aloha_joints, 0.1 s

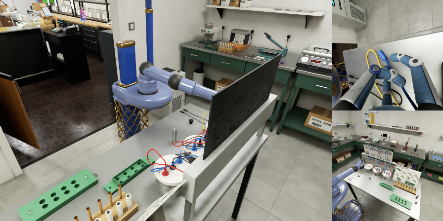R joints -162 -84 -115 57 -34 83 70, 559 179 15, -43 41 -81, 58 -56 -59, 28, tips 0 29 102, 16 5 144, -18 7 143. Torso joints 580. Base. Camera 1104 -984 794, -56 65 -51, 75 66 2
[-2.826, -1.461, -2.013, 0.997, -0.601, 1.447, 1.227, 0.20, 0.000, 0.029, 0.102, 0.016, 0.005, 0.144, -0.018, 0.007, 0.143, 0.580, 0.000, 0.000, 0.000]

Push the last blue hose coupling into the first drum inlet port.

[-2.824, -1.459, -2.012, 1.001, -0.601, 1.446, 1.228, 0.22, 0.000, 0.028, 0.102, 0.017, 0.007, 0.145, -0.022, 0.010, 0.143, 0.580, 0.000, 0.000, 0.000]
